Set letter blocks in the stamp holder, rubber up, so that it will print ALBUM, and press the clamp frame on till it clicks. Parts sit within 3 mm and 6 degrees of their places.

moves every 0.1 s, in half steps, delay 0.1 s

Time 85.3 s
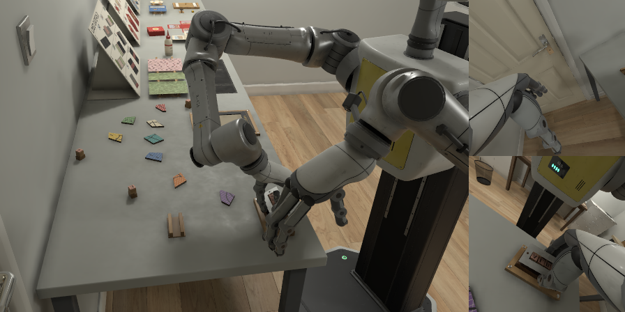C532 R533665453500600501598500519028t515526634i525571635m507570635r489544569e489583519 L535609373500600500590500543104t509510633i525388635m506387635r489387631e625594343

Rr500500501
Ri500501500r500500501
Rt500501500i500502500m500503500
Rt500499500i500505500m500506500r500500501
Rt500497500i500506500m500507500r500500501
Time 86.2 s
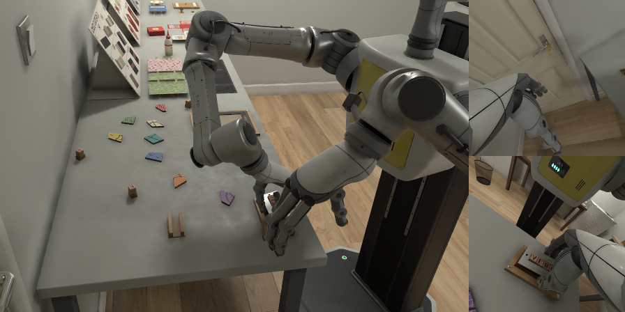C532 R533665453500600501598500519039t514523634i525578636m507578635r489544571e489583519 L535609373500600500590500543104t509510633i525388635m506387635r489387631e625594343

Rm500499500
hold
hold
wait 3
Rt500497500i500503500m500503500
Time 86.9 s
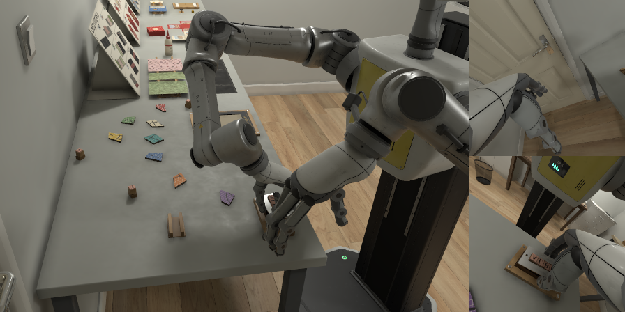C532 R533665453499600501598500519039t514523634i525578635m507578635r489544571e489583519 L535609373500600500590500543104t509510633i525388635m506387635r489387631e625594343

Rt499495500i500505500m500506500
Ri500505500
hold
hold
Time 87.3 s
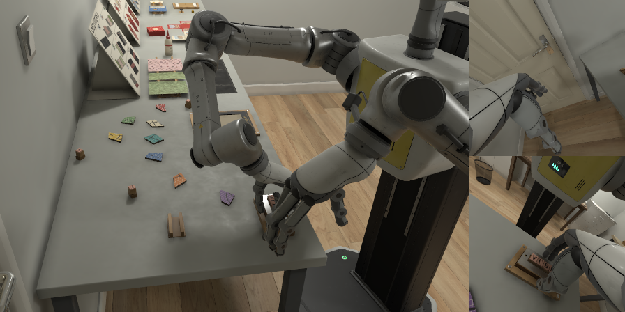C532 R533665453499600501598500519049t513519634i525583635m507584635r489544571e489583519 L535609373500600500590500543104t509510633i525388635m506387635r489387631e625594343

hold
R500498504
hold
R501496503
R502494501
R501492503
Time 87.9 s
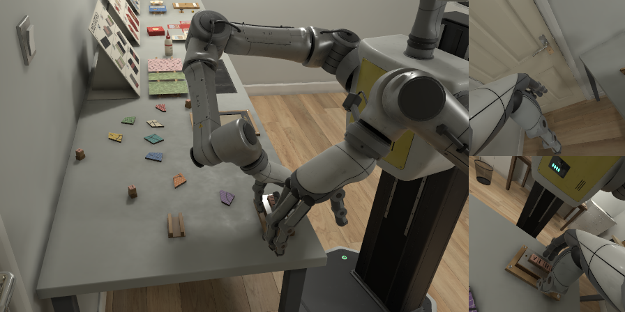C532 R533665453499600501598500519049t513518634i525584635m507584635r489544571e489583520 L535609373500600500590500543104t509510633i525388635m506387635r489387631e625594343

R501492503
R501494503
hold
hold
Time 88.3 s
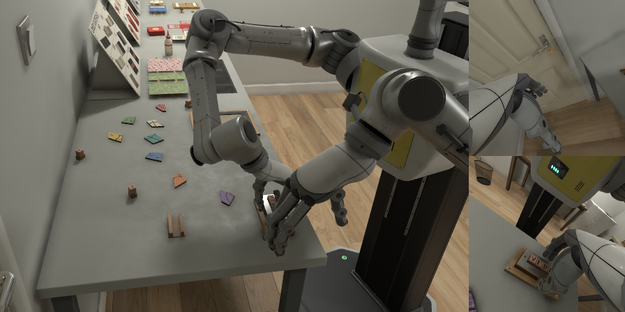C532 R533663453499600501598500519049t513518634i525584635m507584635r489544571e489582520 L535609373500600500590500543104t509510633i525388635m506387635r489387631e625594343

R501494503t501504500i500498500m500498500
R502488505498500499500t501507500i500495500m500495500
Rt502510500i500491500m500492500
Rt502511500i500490500m500490500
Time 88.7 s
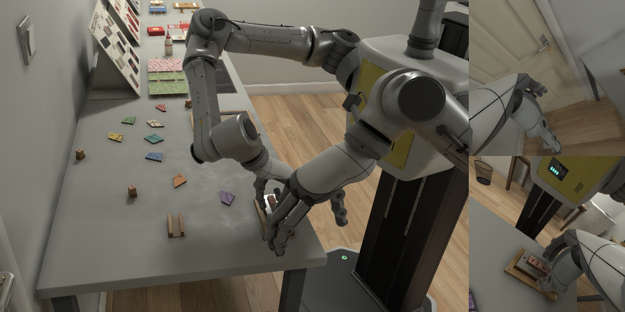C532 R533662453500600500598500519041t514523634i525580635m507581635r489544571e489581520 L535609373500600500590500543104t509510633i525388635m506387635r489387631e625594343

R499504502t501504500m500489500
R499508502t501504500i500495500m500495500
R501510503t500499500i500499500m499500500
R501510503t501510498i500495499m499497499r500500499
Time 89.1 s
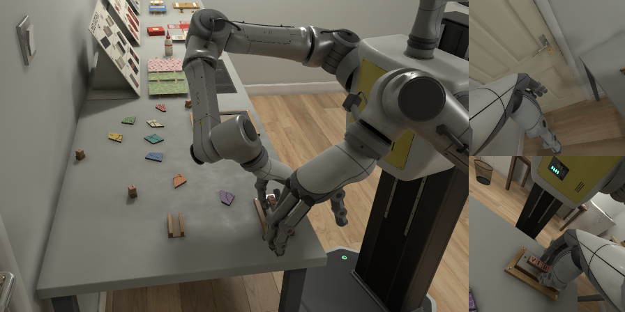C532 R533663453500600500598500519024t515530634i525571636m507570635r489544571e489582521 L535609373500600500590500543104t509510633i525388635m506387635r489387631e625594343

R501512503t502521493i499490497m499491496r500500497
R499514502t503527490i498487496m500488495
R501518503t502525492m500492497r500500497
R503518503t501517495i499495499m500496499r500500497
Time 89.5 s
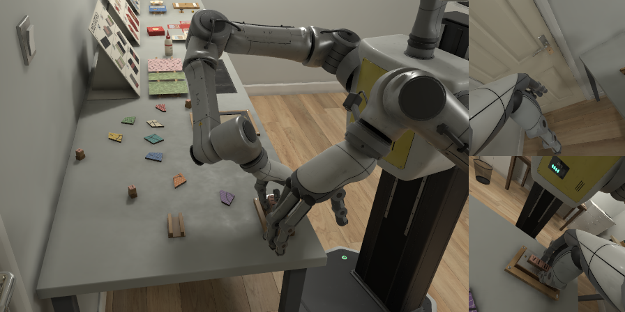C532 R533664453500600500598500519016t516534633i525566634m506566633r489544568e489582520 L535609373500600500590500543104t509510633i525388635m506387635r489387631e625594343

Rt501512497i500498500m500499500r500500497
R503518503t500506499i500501501m500502501r500501497
Rt500505499i500502501
Rt500505499r500501500
Rt500505499
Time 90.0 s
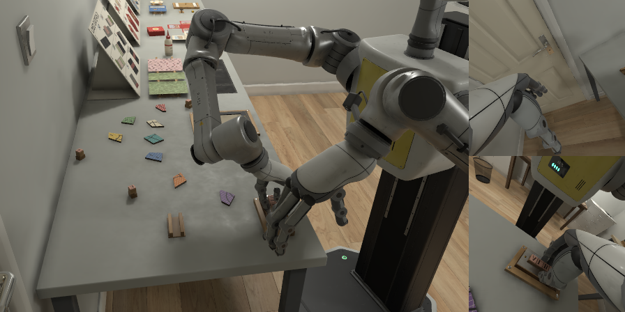C532 R533664453499600500598501518017t516533634i525565634m506567634r489545565e489582520 L535609373500600500590500543104t509510633i525388635m506387635r489387631e625594343

hold
R503516503t500505499
R503504503t499500500i501506502m500505501r500499502
R503490503t498491501i501514502m500513502r500499504e502492501
R503466503t497484500i501519501m500517501r500499506
R502440501i500515500m500513500
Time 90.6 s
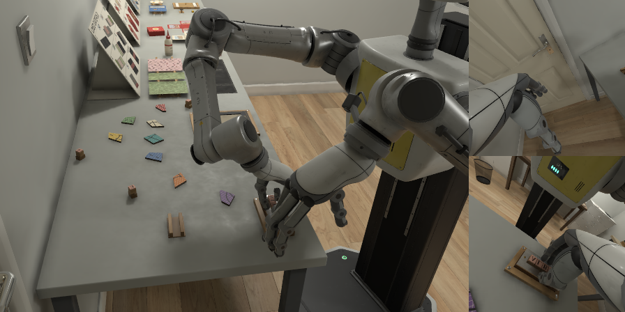C532 R533663453500600500598500519030t515529634i526574636m507576635r489544568e489581520 L534609373500600500590500543104t509510633i525388635m506387635r489387631e625595343

R504420484
R510414469t499496500
R511424461
R508438462t500499500
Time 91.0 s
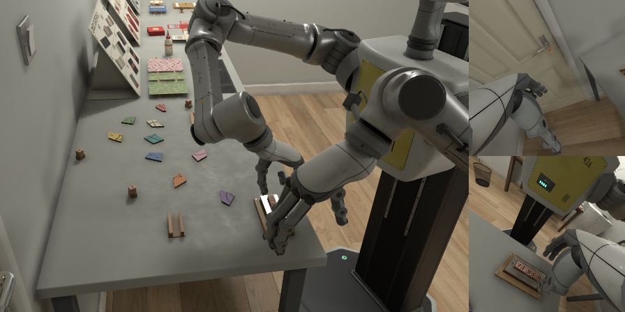C532 R534646448500600500598500519053t513516634i525585635m507585635r489544571e491573519 L535609373500600500590500543104t509510633i525388635m506387635r489387631e625595343

R506456472
R506472483
R503486493
R501494498
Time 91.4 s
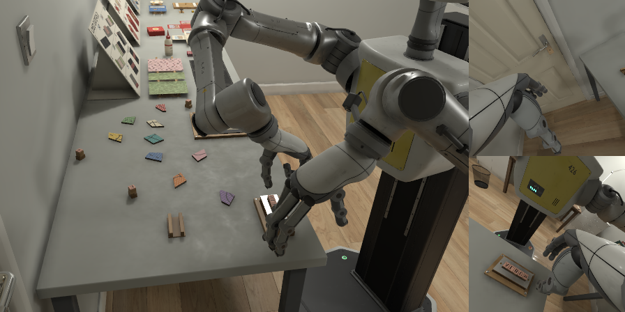C532 R535638443500600500598500519053t513516634i525585635m507585635r489544571e494568515 L535609373500600500590500543104t509510633i525388635m506387635r489387631e625595343

hold
hold
hold
hold
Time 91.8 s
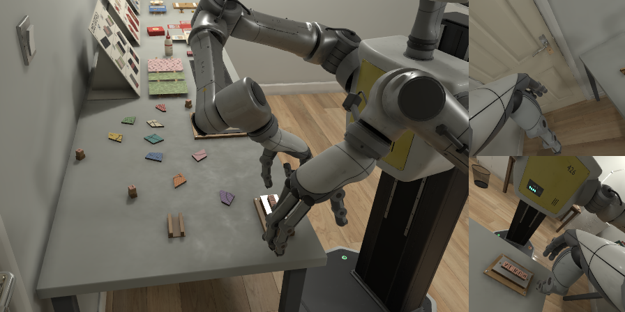C532 R535638442500600500598500519053t513516634i525585635m507585635r489544571e494568514 L535609373500600500590500543104t509510633i525388635m506387635r489387631e625595343

hold
hold
hold
hold
